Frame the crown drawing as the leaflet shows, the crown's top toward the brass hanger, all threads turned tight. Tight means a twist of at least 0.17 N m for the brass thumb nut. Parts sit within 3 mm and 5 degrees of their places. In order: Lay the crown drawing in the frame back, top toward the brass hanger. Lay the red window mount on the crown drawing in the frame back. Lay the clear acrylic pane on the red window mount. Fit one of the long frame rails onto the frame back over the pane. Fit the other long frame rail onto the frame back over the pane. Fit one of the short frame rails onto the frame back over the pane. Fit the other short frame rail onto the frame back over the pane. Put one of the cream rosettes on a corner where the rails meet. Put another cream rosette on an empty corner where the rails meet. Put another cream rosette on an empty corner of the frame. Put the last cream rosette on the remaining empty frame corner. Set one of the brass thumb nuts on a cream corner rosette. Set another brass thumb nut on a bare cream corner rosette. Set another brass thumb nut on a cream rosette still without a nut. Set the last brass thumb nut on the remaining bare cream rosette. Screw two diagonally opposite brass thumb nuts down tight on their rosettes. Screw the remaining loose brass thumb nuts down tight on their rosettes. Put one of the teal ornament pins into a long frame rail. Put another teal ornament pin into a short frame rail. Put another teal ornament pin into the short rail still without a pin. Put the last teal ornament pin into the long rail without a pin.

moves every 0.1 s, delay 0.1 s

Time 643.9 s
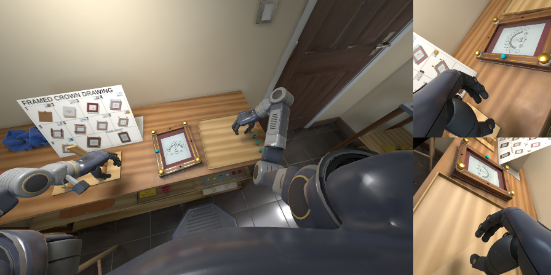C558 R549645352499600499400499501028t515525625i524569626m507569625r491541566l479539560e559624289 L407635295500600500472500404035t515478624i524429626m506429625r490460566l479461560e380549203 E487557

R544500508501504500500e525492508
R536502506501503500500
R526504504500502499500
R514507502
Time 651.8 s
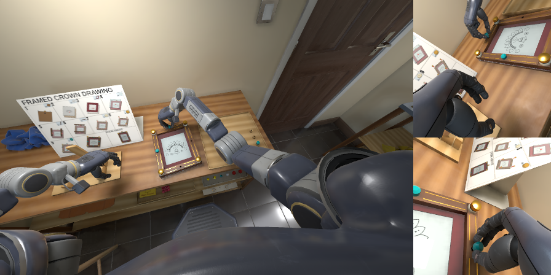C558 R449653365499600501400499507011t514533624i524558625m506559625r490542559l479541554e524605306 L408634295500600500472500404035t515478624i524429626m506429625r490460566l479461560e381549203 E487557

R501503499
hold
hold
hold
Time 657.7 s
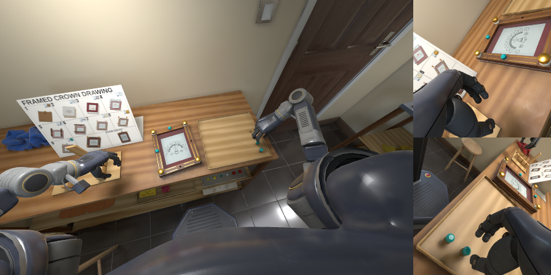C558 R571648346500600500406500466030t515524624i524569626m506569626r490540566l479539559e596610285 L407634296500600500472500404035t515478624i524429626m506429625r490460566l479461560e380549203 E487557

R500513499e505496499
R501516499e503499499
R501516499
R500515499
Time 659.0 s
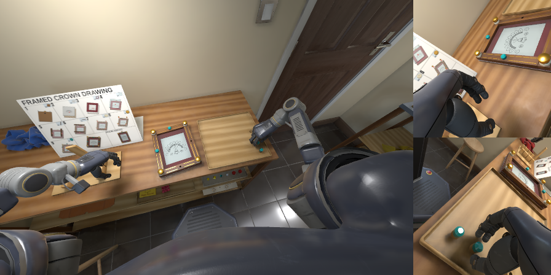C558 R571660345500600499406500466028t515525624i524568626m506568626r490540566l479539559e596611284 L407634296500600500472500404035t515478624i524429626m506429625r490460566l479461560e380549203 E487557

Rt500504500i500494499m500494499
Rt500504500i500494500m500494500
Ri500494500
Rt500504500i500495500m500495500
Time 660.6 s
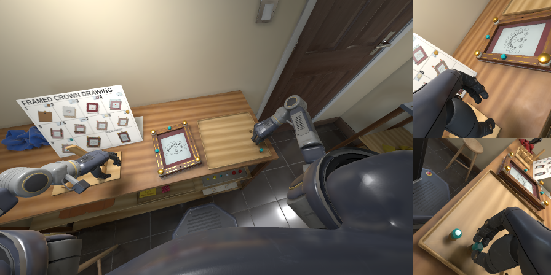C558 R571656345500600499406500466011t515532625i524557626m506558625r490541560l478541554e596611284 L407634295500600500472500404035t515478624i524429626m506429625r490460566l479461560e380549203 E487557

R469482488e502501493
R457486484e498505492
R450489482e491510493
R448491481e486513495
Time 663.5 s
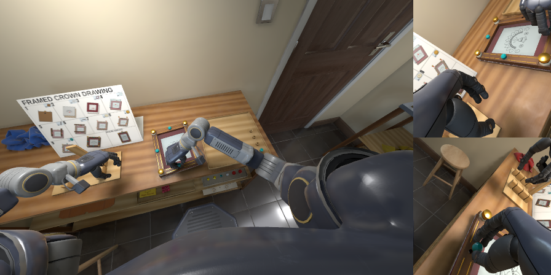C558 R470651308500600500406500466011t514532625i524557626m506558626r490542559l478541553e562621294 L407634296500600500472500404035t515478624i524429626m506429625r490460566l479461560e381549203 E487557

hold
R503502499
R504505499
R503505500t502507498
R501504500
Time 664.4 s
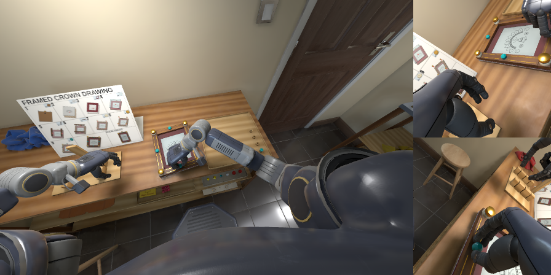C558 R471654309500600500406500466011t515532625i524557626m506558626r490542559l478541553e563622292 L407634296500600500472500404035t515478624i524429626m506429625r490460566l479461560e380549203 E487557

hold
R501502499
R501504499t500505499i500497499 L502499499
Rt500502500i500499500m500499500
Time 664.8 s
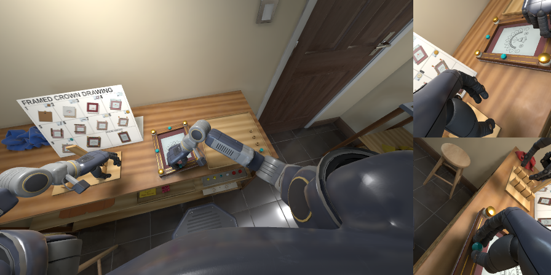C558 R471654309500600500406500466011t515532625i524557626m506558626r490542559l478541553e563622292 L407634296500600500472500404035t515478624i524429626m506429625r490460566l479461560e380549203 E487557

Rt500499500i500501500m500501500
Rt500498500i499502500m500502500
Rt500497500i499504500m500504500
Rt500496500i500505500m500505500
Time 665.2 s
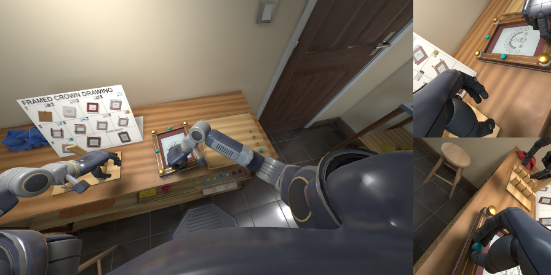C558 R471655309500600500406500466014t515530625i524559626m506559626r490542559l478541553e563622292 L408634295500600500472500404035t515478624i524429626m506429625r490460566l479461560e380549203 E487557

Rt500494500i500509500m500508500r500499503l500500502
Rt500497499i500507499r500499505
hold
Rr500499504l500500502
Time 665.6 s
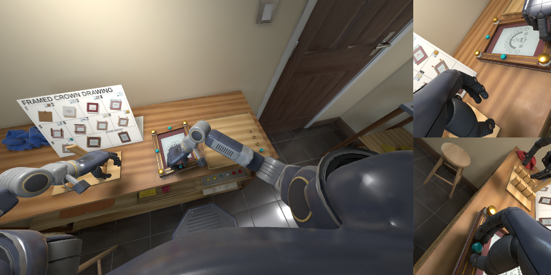C558 R471655309500600500406500466026t515525625i523567626m506566626r490541561l478541555e563622292 L408634295500600500472500404035t515478624i524429626m506429625r490460566l479461560e380549203 E487557

R501499500r500500502
R501495500r500500502
R501490499l500500502
R501486499
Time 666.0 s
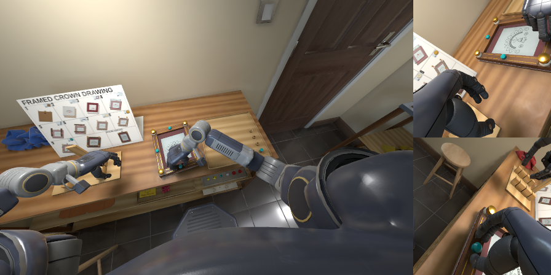C558 R471654309500600500406500466028t515525624i523568625m506568626r490540565l478541557e563622292 L408634295500600500472500404035t515478624i524429626m506429625r490460566l479461560e380549203 E487557

R503485500m500501499e502494509
R511488502l501499501
R522492504m500501500
R536494507
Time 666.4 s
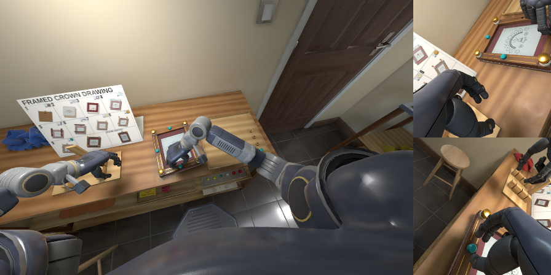C558 R473649309500600500406500466028t515525624i523568625m506568625r490540566l478540559e564621294 L408634295500600500472500404035t515478624i524429626m506429625r490460566l479461560e381549203 E487557

R547493510
R553493511l501499501
R555494511
R555496512e520500482
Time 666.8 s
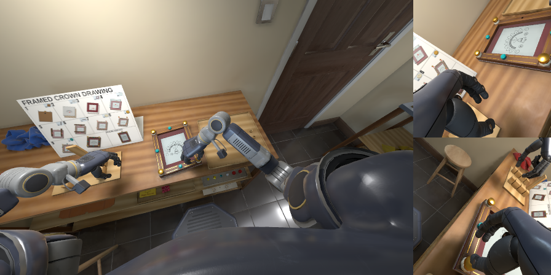C558 R491646314499600500406499466028t515525624i523568625m506569626r490540566l479539559e572623285 L408634295500600500472500404035t515478624i524429626m506429625r490460566l479461560e380549203 E487557

R555498512
R556499512
R556500512
R555500513e519493492
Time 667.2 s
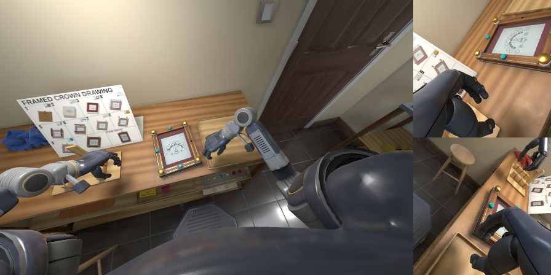C558 R511645319499600500406499466028t515525624i523568625m506569626r490540566l479539560e580624276 L408634296500600500472500404035t515478624i524429626m506429625r490460566l479461560e380549203 E487557

R555500512e531485497
R555500512e539477498
R555500512e539474498
R555500512e533475498
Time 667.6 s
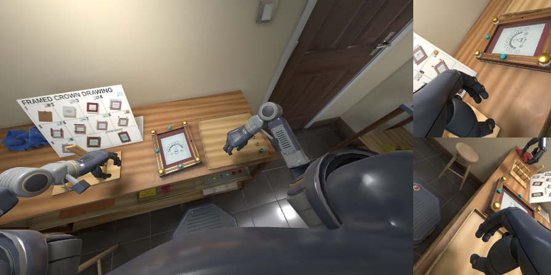C558 R538645325499600500406499466028t515525624i523568625m506569626r490540566l479539560e592618273 L408634296500600500472500404035t515478624i524429626m506429625r490460566l479461560e380549203 E487557

R554500511e529475499
R552499511e526474500
R548499510500500499500e518479502
R539502508e510487502
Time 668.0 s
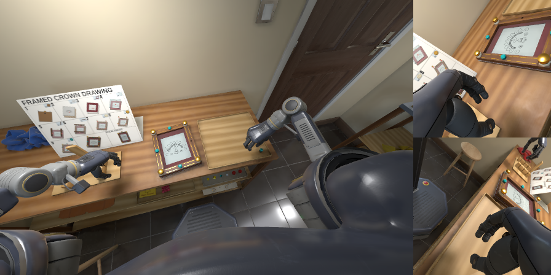C558 R561645331499600500406499466028t515525624i523568625m506569626r490540566l479539560e605607273 L408634296500600500472500404035t515478624i524429626m506429625r490460566l479461560e380549203 E487557

R529504506 L500500499
R517507504
R507508501
R501506499
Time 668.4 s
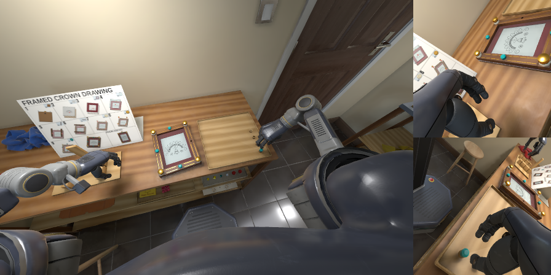C558 R574647335500600500406500466028t515525624i523568625m506569626r490540566l479539560e608603273 L407634295500600500472500404035t515478624i524429626m506429625r490460566l479461560e380549203 E487557

hold
hold
hold
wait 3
R499499500
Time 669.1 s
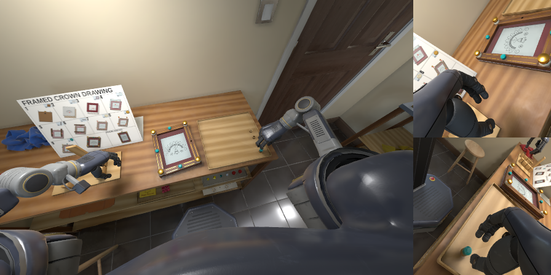C558 R574648335500600500406500466028t515525624i523568625m506569626r490540566l479539560e608604273 L407634295500600500472500404035t515478624i524429626m506429625r490460566l479461560e380549203 E487557

hold
R500499499
hold
R500501499
R500506499
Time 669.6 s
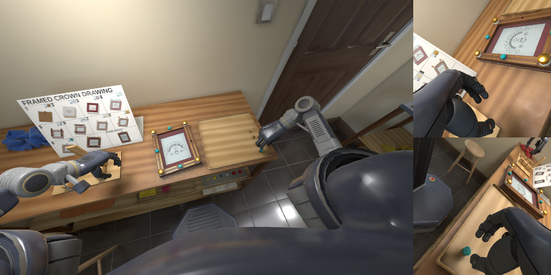C558 R574648335500600500406500466028t515525624i523568625m506569626r490540566l479539560e608604273 L407634295500600500472500404035t515478624i524429626m506429625r490460566l479461560e380549203 E487557

R500512499500501501500
R500516499
R501517499
R501515499
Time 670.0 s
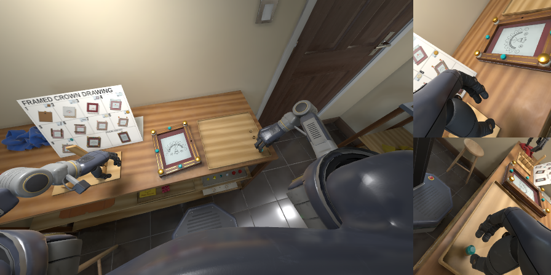C558 R574654335499600500406499467028t515525624i523568625m506569626r490540566l479539560e607605273 L407634295500600500472500404035t515478624i524429626m506429625r490460566l479461560e380549203 E487557

R500514499
R500511499
R500507499
R500503499
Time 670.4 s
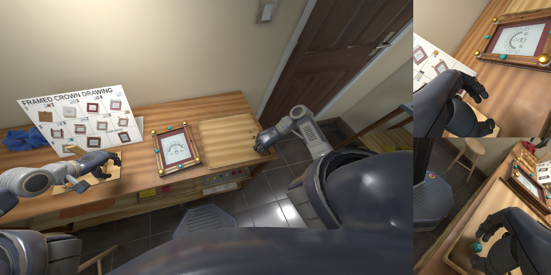C558 R574660335499600500406499466028t515525624i523568625m506569626r490540566l479539560e605607272 L407634295500600500472500404035t515478624i524429626m506429625r490460566l479461560e380549203 E487557

hold
hold
Rt500503500i500496500m500495500
Rt500504500
Rt500504500i500496500m500494500
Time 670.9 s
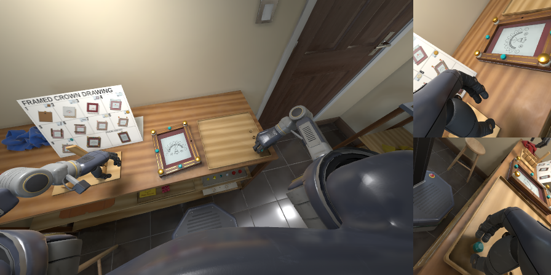C558 R574660335499600500406499466025t515527624i523567625m506567626r490540566l479539560e605607272 L407634295500600500472500404035t515478624i524429626m506429625r490460566l479461560e380549203 E487557

Rt500504500i500495500m500494500
Rt500504500m500494500
Ri500495500m500494500
Rt500504500i500495500m500494499
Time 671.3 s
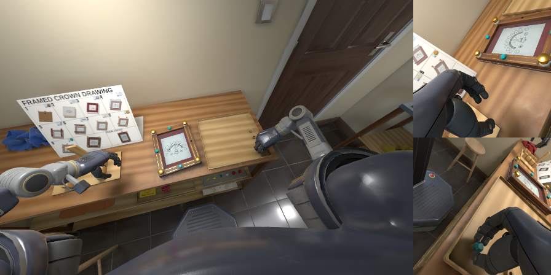C558 R574660335499600500406499466014t515531624i523561625m506560626r490540566l479539560e605607272 L407634295500600500472500404035t515478624i524429626m506429625r490460566l479461560e380549203 E487557

Rt500499500i500495500m500499499
Ri500495500
Rt500503499i500499499m500497499
Rt500508498i500499499m500495499r500500498l500501498
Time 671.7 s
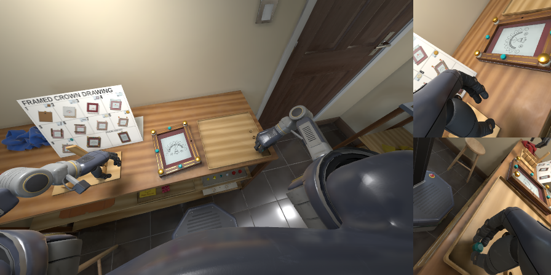C558 R574660335499600500406499466013t515530625i524557626m506559625r490540566l479539560e605607272 L407634295500600500472500404035t515478624i524429626m506429625r490460566l479461560e380549204 E487557

Rt500507499m500496499r500500497l500500497
hold
Rr500500497l500500498
Rr500501498l500501498
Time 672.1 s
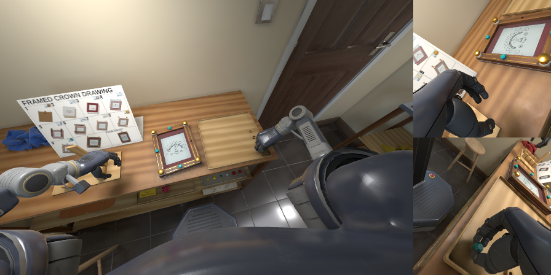C558 R574660335499600500406499466011t516531625i524558625m507558626r490540563l479539557e605607272 L407634295500600500472500404035t515478624i524429626m506429625r490460566l479461560e380549203 E487557

Rr500501498
hold
R500498500
R500490499e505495501
R498481499i499498499r500500499l501500499
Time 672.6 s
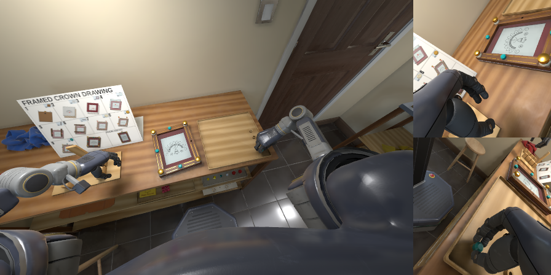C558 R574660335499600500406499467011t516531625i524558625m507558626r490541561l478540555e605607272 L407634295500600500472500404035t515478624i524429626m506429625r490460566l479461560e380549204 E487557

R488478501
R475480503t500506498
R461484504
R451487505
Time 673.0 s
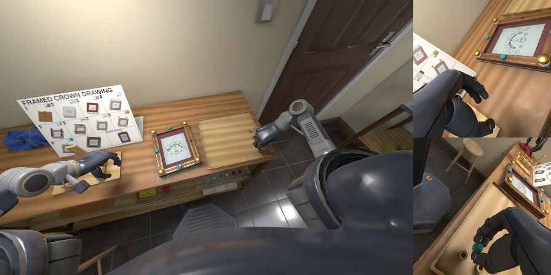C558 R568651335499600500406499467011t516531625i523558625m507558626r490541560l479540555e606606274 L407634296500600500472500404035t515478624i524429626m506429625r490460566l479461560e380549204 E487557

R447490506e490502521
R447493506e489501523
R447496506i500497499m499496498r500501499e485502525
R446498506e482502526
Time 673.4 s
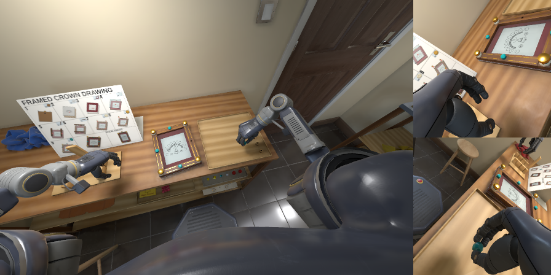C558 R546647338500600500406500466011t516532624i523558625m507558626r490541560l479540554e601607282 L408634295500600500472500404035t515478624i524429626m506429625r490460566l479461560e380549203 E487557

R446499506l500501499
R447500506t500507499
R447500506
R446499506501499500500e474495530
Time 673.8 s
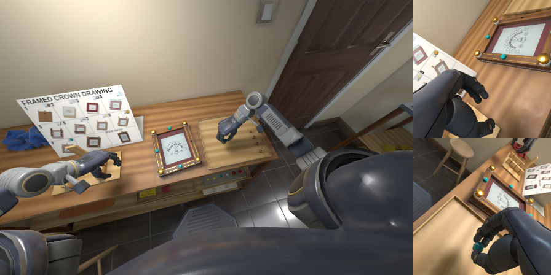C558 R523647340500600499406500466011t516532624i524557625m506558625r490542559l479541554e592607294 L408634295500600500472500404035t515478624i524429626m506429625r490460566l479461560e380549203 E487557

R447500506e473493530
R448501506e470493528
R450501506e468493525
R454501506
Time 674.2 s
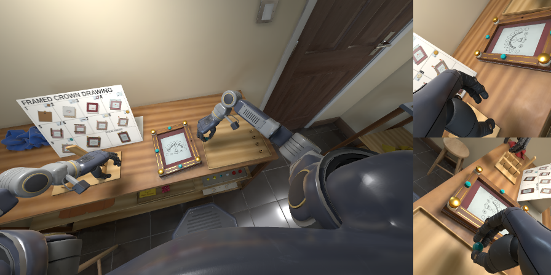C558 R499647343501600500406500465011t516532625i524558625m506558625r490542559l479541554e580605306 L408634295500600500472500404035t515478624i524429626m506429625r490460566l479461560e380549203 E487557

R463503504
R473505503
R485507502
R495508501
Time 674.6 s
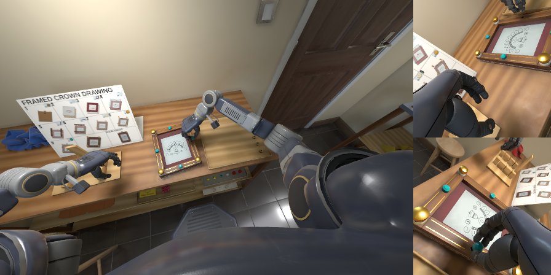C558 R482648344501600500406500465011t516532625i524558625m506558625r490542559l479541554e568603313 L408634295500600500472500404035t515478624i524429626m506429625r490460566l479461560e381549203 E487557

R501505500
R502502499
hold
hold
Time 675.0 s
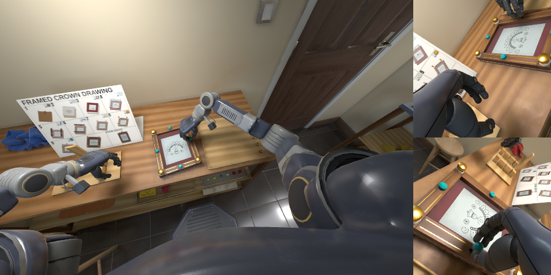C558 R480651345500600500406500466011t516532625i524558625m506558625r490542559l479541554e566603313 L408634295500600500472500404035t515478624i524429626m506429625r490460566l479461560e380549203 E487557

hold
hold
hold
R502499499
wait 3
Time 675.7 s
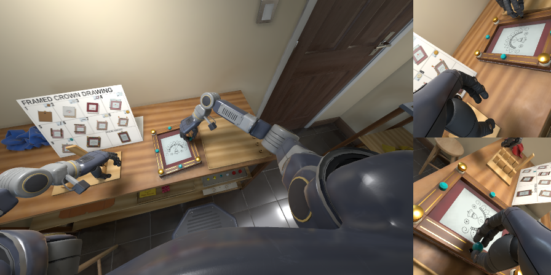C558 R480651345500600500406500466011t516532625i524558625m506558625r490542559l479541554e566603313 L408634295500600500472500404035t515478624i524429626m506429625r490460566l479461560e381549203 E487557

R502502500
R503505500t499507498
R503505500500501501500
R502504499
R501503499500500500500
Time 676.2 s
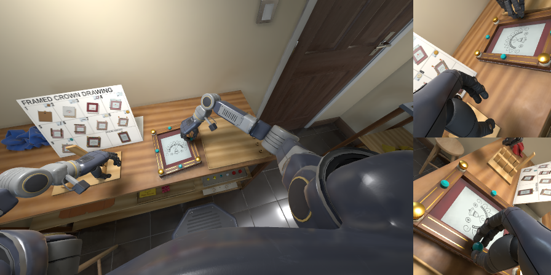C558 R481652345500600500406500466011t515532625i524558625m506558626r490542559l479541554e567604312 L408634295500600500472500404035t515478624i524429626m506429625r490460566l479461560e381549203 E487557

R501502499
R501501499
hold
hold
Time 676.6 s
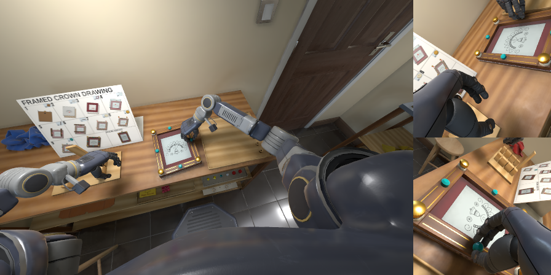C558 R481654345500600500406500466011t515532625i524558625m506558626r490542559l479541554e567605312 L408634295500600500472500404035t515478624i524429626m506429625r490460566l479461560e381549203 E487557

hold
R501502500
R501504499t500505499i499498500m500497499
R500503499t500502500i500499500m500499500
Rt500499500i500501500m500501500
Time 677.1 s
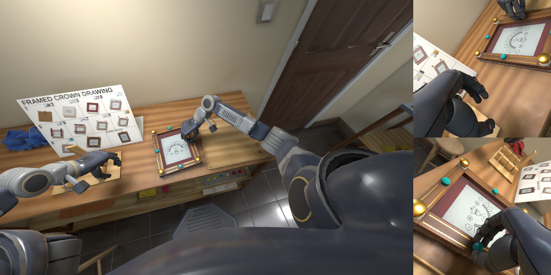C558 R481655345500600500406500466011t515532625i524558625m506558626r490542559l479541554e566605312 L408634295500600500472500404035t515478624i524429626m506429625r490460566l479461560e381549203 E487557

Rt500498500i500502500m500502500
Rt500497500i500504500m500503500
Rt500496500i500505500m500504500
Rt500495500i500507500m500508500r500500502l500500502
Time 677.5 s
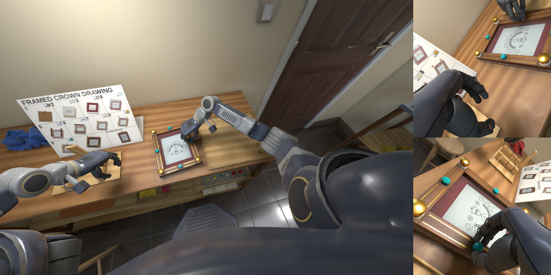C558 R481655345500600500406500466014t515530625i524559625m506560626r490542559l479541554e566605312 L408634295500600500472500404035t515478624i524429626m506429625r490460566l479461560e381549203 E487557

Rt500497499i500506500l500500503
Rl500498505
Ri500502500m500501499r500500502l501498503
Rl501499503
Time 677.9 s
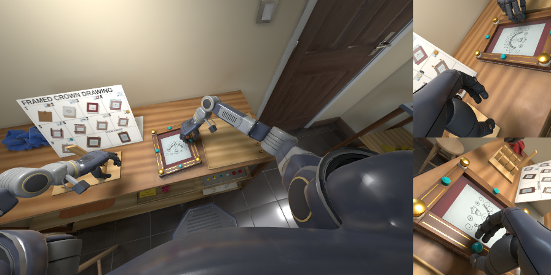C558 R481655345500600500406500466026t515526624i524567625m506568626r490542561l478541556e566605312 L408634295500600500472500404035t515478624i524429626m506429625r490460566l479461560e381549203 E487557

R502495499r500500502
R502490499r500500502l500500501
R501486500e502493505
R501485499500501500500t500495500i500505500m500505500e503493505
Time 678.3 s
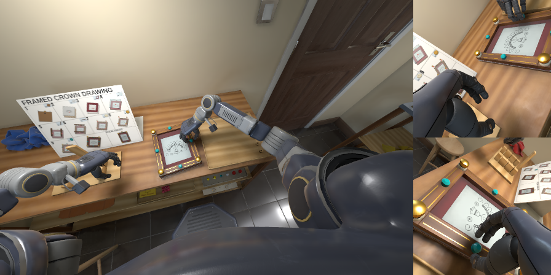C558 R481654345500600500406500466027t515526624i524568625m506567625r490542563l479539559e567605312 L408634295500600500472500404035t515478624i524429626m506429625r490460566l479461560e381549203 E487557

R507488498500503500500t500491500i500509500m500510500r500499501
R516491497500506500500
R525490495500511500500r500499501
R532488494500514500500i500502500r500499501
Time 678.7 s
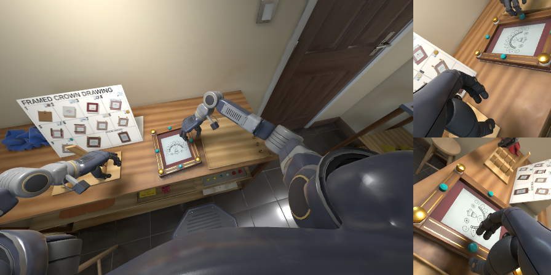C558 R483649345500600500405500469039t515520624i524574625m506574625r490541565l479539559e571604312 L408634295500600500472500404035t515478624i524429626m506429625r490460566l479461560e381549203 E487557

R536486493500516500500
R538486492499517500500e530508473
R539486493499517500500e528506472
R538486493500517500500
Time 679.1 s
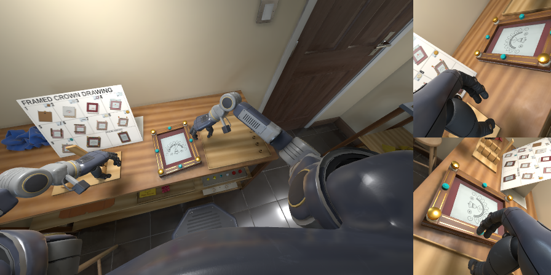C558 R499642342500600500400500494045t515517624i524577625m506577625r490540566l479539559e584608301 L408634295500600500472500404035t515478624i524429626m506429625r490460566l479461560e380549203 E487557

R535486494500515500500
R531488494500513499500
R525491495500511499500
R520492496500509500500
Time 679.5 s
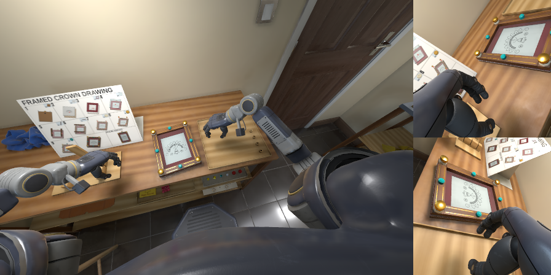C558 R514637340500600500401500517045t515517624i524577625m506577625r490540566l479539559e592611288 L408634295500600500472500404035t515478624i524429626m506429625r490460566l479461560e380549203 E487557

R514494497499506500500
R509497498499504500500
hold
R502499499
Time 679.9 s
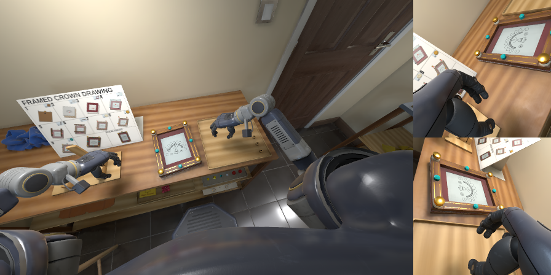C558 R520634339499600500404500527045t515517624i524577625m506577625r490540566l479539559e594613283 L408634295500600500472500404035t515478624i524429626m506429625r490460566l479461560e380549203 E487557

hold
hold
hold
R500500499
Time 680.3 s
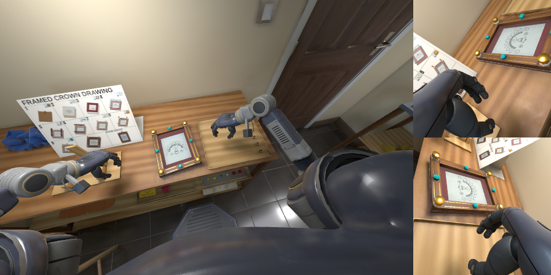C558 R521634339500600500404500528045t515517624i524577625m506577625r490540566l479539559e595613283 L408634295500600500472500404035t515478624i524429626m506429625r490460566l479461560e380549203 E487557

hold
hold
hold
hold
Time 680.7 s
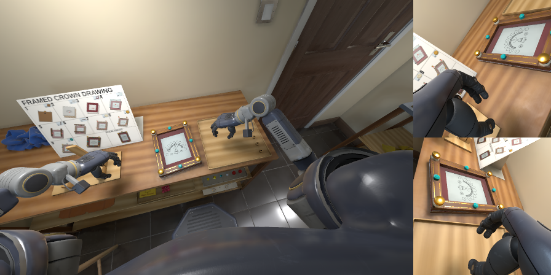C558 R520634339500600500404500527045t515517624i524577625m506577625r490540566l479539559e595613283 L408634295500600500472500404035t515478624i524429626m506429625r490460566l479461560e380549203 E487557

hold
hold
hold
hold
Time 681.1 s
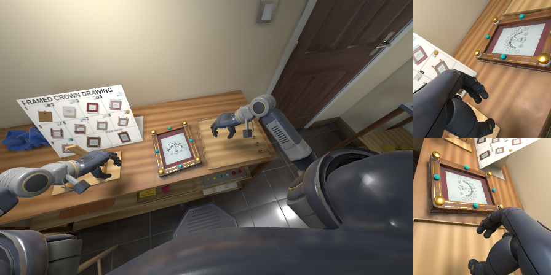C558 R520634339500600500404500527045t515517624i524577625m506577625r490540566l479539559e595613283 L408634295500600500472500404035t515478624i524429626m506429625r490460566l479461560e380549203 E487557

done
